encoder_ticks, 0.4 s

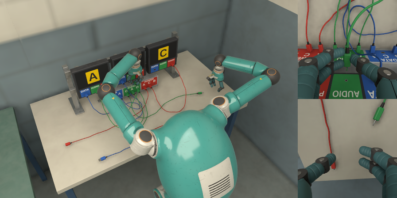R joints 107 124 -77 127 103 -86 29, 351 -447 915, 2 -10 -100, 100 0 2, 40, tips 0 -29 145, 12 28 146, -12 28 147. L joints 130 43 -76 75 98 -96 -29, 584 34 988, 12 0 -99, 3 100 0, 7, tips 0 12 145, 12 -12 146, -12 -12 146. Torso joints 371. Base. Camera -580 544 2087, 63 -33 -70, -48 -88 -2
3266,3454,1171,3496,3214,1073,2377,40,0,-29,145,12,28,146,-12,28,147,3524,2532,1189,2905,3167,960,1712,7,0,12,145,12,-12,146,-12,-12,146,371,0,0,2048

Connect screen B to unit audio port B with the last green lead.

3266,3452,1172,3496,3213,1073,2378,39,0,-29,145,12,28,146,-12,28,147,3524,2518,1189,2865,3168,954,1687,0,0,-1,139,12,0,141,-12,-1,141,371,0,0,2048
